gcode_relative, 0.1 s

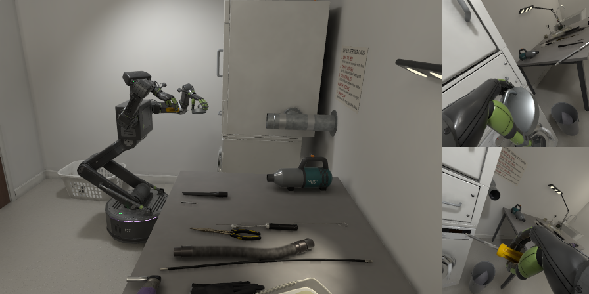R 332 -103 278, 39 1 -92, 79 -52 33, 25, tips 16 26 124, 24 66 125, 6 66 125, -10 43 56, -22 41 51. L 457 134 222, 18 -34 -92, -80 49 -34, 96, tips 15 15 121, 21 -109 122, 4 -109 125, -12 -106 122, -28 -106 100. Base. Camera 877 -2181 747, -10 94 -33, 99 11 2

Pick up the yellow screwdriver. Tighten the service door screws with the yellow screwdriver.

T1 G91 G1 X2.4 Y10.2 Z0.9 A1.5 B-0.3 C-5.0 S10.0
T1 M100 (thumb) 1.1 17.0 -4.0
T1 M100 (index) -1.0 -8.0 -2.0
T1 M100 (middle) -0.3 -6.7 -2.4
T2 G91 G1 X3.8 Y-4.6 Z-6.3 A-1.3 B0.3 C-2.2 S93.2
T2 M100 (thumb) -2.3 -10.6 1.9
T2 M100 (index) -0.8 4.8 1.3
T2 M100 (middle) 0.1 10.2 1.2
T2 M100 (ring) 1.7 7.2 1.7
